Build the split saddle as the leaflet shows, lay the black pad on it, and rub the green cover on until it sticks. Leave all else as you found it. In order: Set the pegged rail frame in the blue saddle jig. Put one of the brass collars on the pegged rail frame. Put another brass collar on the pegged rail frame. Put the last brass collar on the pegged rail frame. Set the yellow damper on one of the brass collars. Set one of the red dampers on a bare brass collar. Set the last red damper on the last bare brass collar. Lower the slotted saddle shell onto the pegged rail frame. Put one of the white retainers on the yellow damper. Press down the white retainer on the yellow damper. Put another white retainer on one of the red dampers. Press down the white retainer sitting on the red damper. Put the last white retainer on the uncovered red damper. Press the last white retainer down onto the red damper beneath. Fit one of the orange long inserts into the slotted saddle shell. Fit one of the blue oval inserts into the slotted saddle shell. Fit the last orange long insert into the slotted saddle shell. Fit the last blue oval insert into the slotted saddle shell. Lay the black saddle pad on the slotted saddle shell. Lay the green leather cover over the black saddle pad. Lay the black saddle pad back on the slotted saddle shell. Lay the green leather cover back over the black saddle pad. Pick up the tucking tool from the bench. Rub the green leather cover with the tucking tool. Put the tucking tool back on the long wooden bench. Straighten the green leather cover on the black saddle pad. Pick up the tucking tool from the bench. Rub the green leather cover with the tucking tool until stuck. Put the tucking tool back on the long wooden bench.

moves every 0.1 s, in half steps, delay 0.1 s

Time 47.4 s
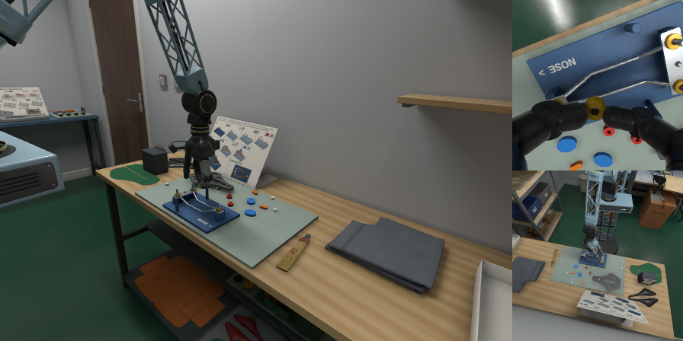C521 R463594455500600500457500590014t500478658i530600674m500515660r470605672e425422419

R556518467
R538522477500502500500
R516518489
R505506496
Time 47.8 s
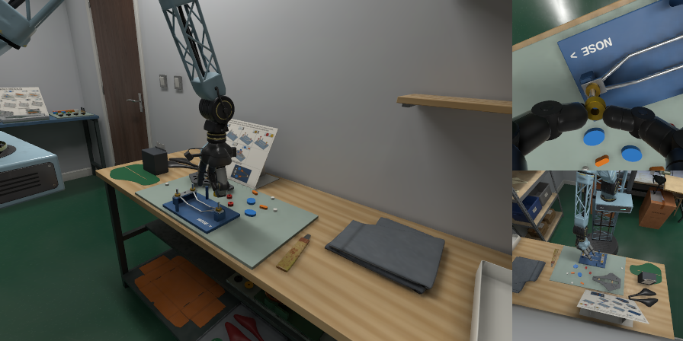C521 R473598448499600500458500591014t500478658i530600674m500515660r470605672e432426416

hold
hold
R501508503
R501514503
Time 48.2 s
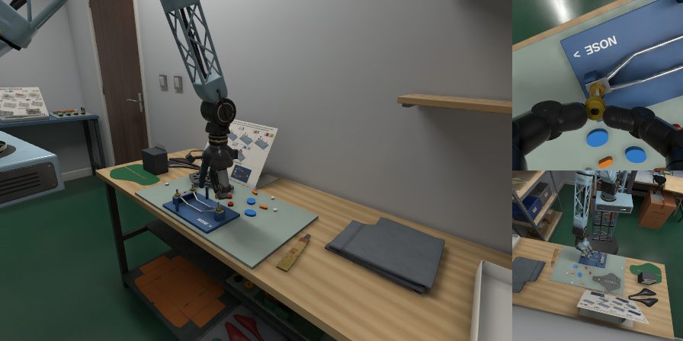C521 R474599448500600500458500591014t500478658i530600674m500515660r470605672e432427417

R502516501
R500512500
R500510500
R500510500
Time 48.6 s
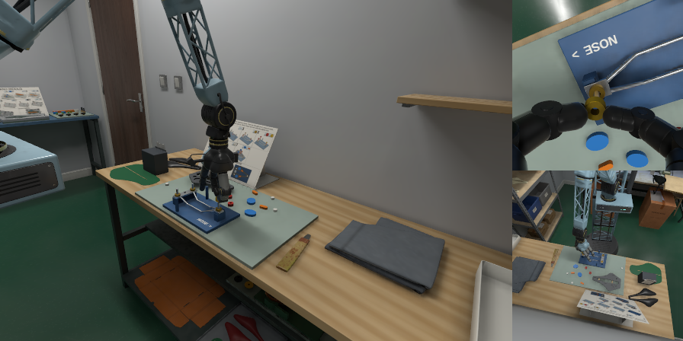C521 R474602448500600500458500591014t500478658i530600674m500515660r470605672e434429418

R500512500
R500514500
R500518500
R500520500
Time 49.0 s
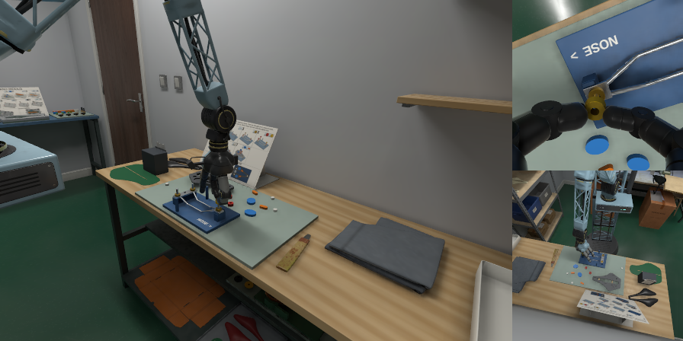C521 R474605448500600500458500591014t500478658i530600674m500515660r470605672e436431419

R500518500
R500514500
hold
R500504500
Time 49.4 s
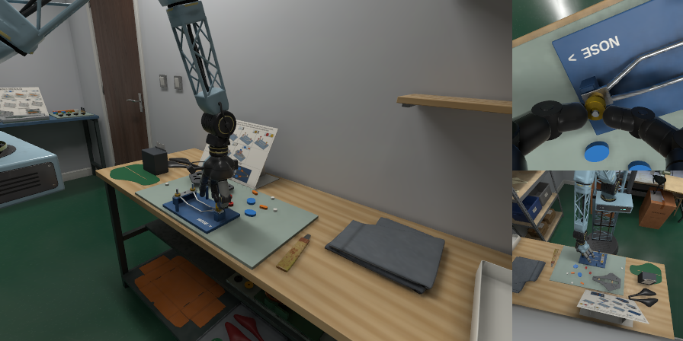C521 R474608448500600500458500591014t500478658i530600674m500515660r470605672e437433420

hold
hold
R500498500m500497499
Rt500501500m500499500
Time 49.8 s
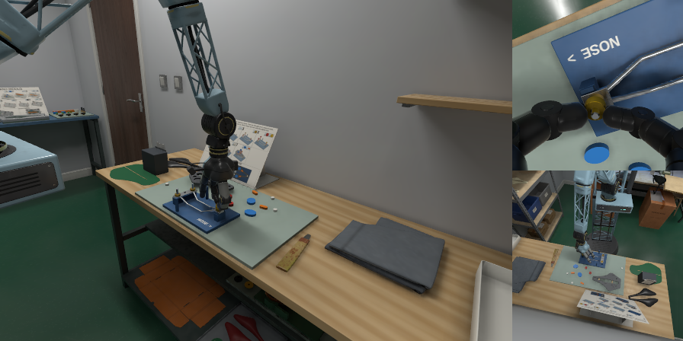C521 R474608449500600500458500591014t500478658i530600674m500515660r470605672e437433420

R500498500t500499500m500501500
hold
Rt500498500m500501500
R500496500t500496500i500511494m500506500r500509494
